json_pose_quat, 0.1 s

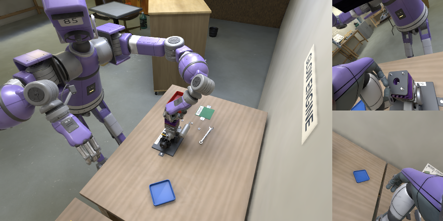R 428 -273 261, 0 0 -100, 100 -1 0, 69, tips 15 5 125, 21 89 125, 4 89 126, -12 89 122. L 514 91 157, 1 0 -100, 72 69 0, 0, tips 17 -36 106, 18 -56 109, 7 -45 64, -10 -43 57. Base. Camera 876 -425 796, -46 58 -68, 79 61 -1
{"right": {"position": [0.428, -0.273, 0.261], "rotation": [0.001, -0.710, -0.705, 0.002], "gripper": 0.069, "thumb": [0.015, 0.005, 0.125], "index": [0.021, 0.089, 0.125], "middle": [0.004, 0.089, 0.126], "ring": [-0.012, 0.089, 0.122]}, "left": {"position": [0.514, 0.091, 0.157], "rotation": [0.003, 0.394, 0.919, 0.000], "gripper": 0.000, "thumb": [0.017, -0.036, 0.106], "index": [0.018, -0.056, 0.109], "middle": [0.007, -0.045, 0.064], "ring": [-0.010, -0.043, 0.057]}, "base": [0.000, 0.000, 0.000]}

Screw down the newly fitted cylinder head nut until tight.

{"right": {"position": [0.428, -0.273, 0.262], "ring": [-0.012, 0.088, 0.122]}, "left": {"position": [0.512, 0.091, 0.156], "rotation": [0.003, 0.588, 0.809, 0.000], "thumb": [0.019, -0.044, 0.102], "index": [0.021, -0.046, 0.103], "ring": [-0.010, -0.043, 0.056]}}
